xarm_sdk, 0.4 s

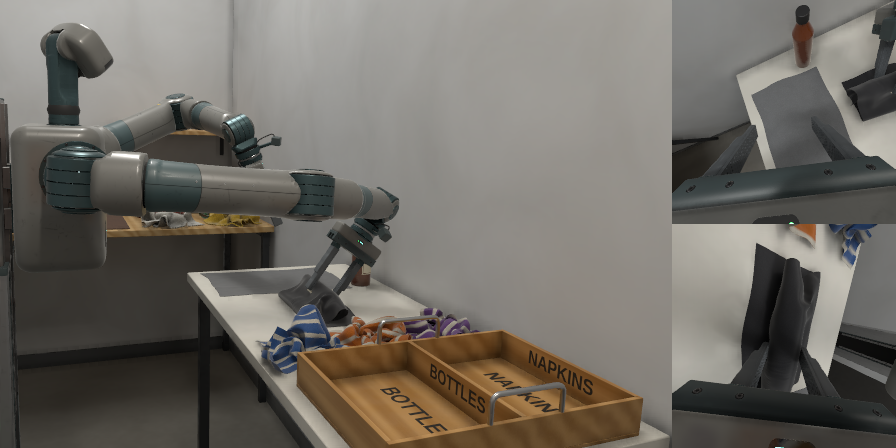R 614 -113 38, -58 2 -81, -81 4 58, 56. L 593 184 180, 43 0 -90, -24 -97 -11, 100. Base. Camera 32 -1506 445, 40 90 -16, 92 -40 4
right.set_servo_cartesian([614.0, -113.0, 37.8, 144.6, -0.1, -92.4])
right.set_gripper_position(374)
left.set_servo_cartesian([592.6, 184.0, 179.7, -173.1, -24.3, -16.7])
left.set_gripper_position(665)
base.move(0.0, 0.0, 0.0)

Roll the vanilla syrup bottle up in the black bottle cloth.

right.set_servo_cartesian([607.6, -112.5, 48.6, 148.8, -0.1, -91.9])
right.set_gripper_position(348)
left.set_servo_cartesian([592.6, 183.9, 179.7, -173.1, -24.3, -16.7])
base.move(0.1, 0.0, 0.0)
